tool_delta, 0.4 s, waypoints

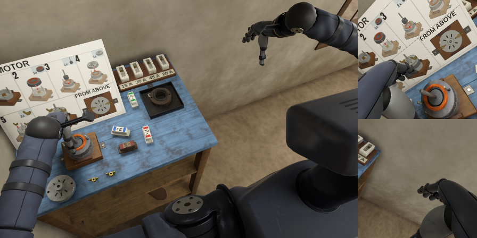R 279 573 650, 0 100 0, -32 0 95, 96, tips 15 -12 123, 21 106 124, 4 106 125, -13 107 122, -28 104 102. L -327 692 369, -1 100 -2, 45 -1 -89, 96, tips 15 12 123, 22 -107 123, 4 -108 125, -13 -109 121, -27 -101 104. Base. Camera 844, 3 84 54, 100 -3 0

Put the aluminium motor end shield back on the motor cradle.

R500499500 L441559496501502500500t500501499i500500500m500500500r500500500l499495498 B500500500
